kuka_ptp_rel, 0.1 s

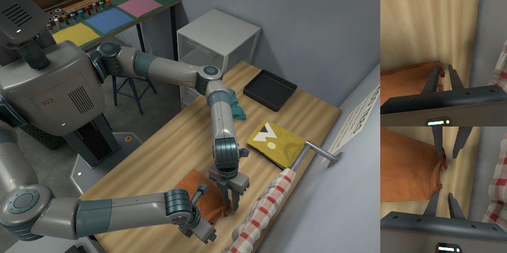R joints 97 2 -104 59 -88 62 -34, 811 77 822, 34 18 -92, 94 0 35, 30. L joints 86 34 -82 80 76 -74 -39, 804 206 823, 37 -14 -92, 93 12 35, 30. Torso joints 539. Base. Camera 844 -40 1608, -41 40 -82, 70 71 0

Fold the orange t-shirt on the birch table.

R: PTP_REL {A1 1.38, A2 0.77, A3 0.43, A4 1.36, A5 0.34, A6 0.73, A7 -0.49}
L: PTP_REL {A1 1.98, A2 -0.10, A3 -0.84, A4 -0.12, A5 1.21, A6 -0.67, A7 1.06}
SET_torso({t1 -8.6})
